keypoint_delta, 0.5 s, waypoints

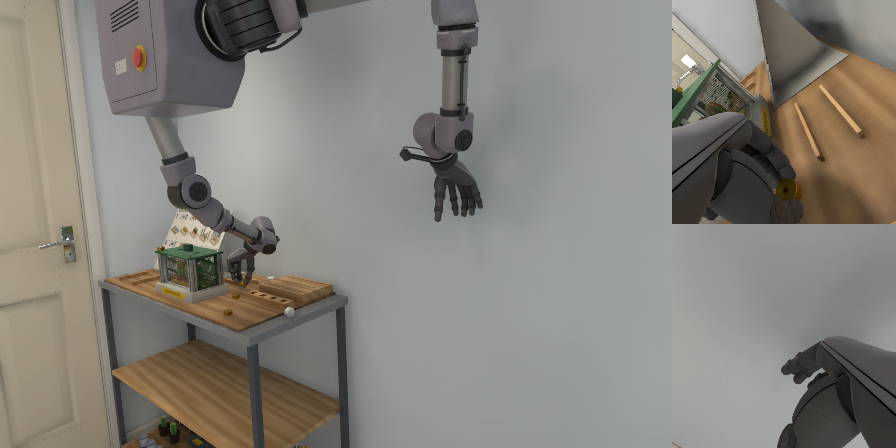R 274 135 1036, 0 100 0, 66 0 75, 96, tips 15 -12 123, 26 105 124, 5 106 125, -16 106 122, -40 102 103. L -346 401 1465, -7 100 -1, 84 5 -55, 18, tips 15 -30 124, 22 -64 126, 5 -64 125, -11 -40 61, -27 -38 56. Base. Camera 453, -1 14 99, 100 4 0

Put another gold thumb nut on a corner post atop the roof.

R500500500 L500487500488499508512501492t501487496i499509497m500506498r500499496l500499497 B500500500
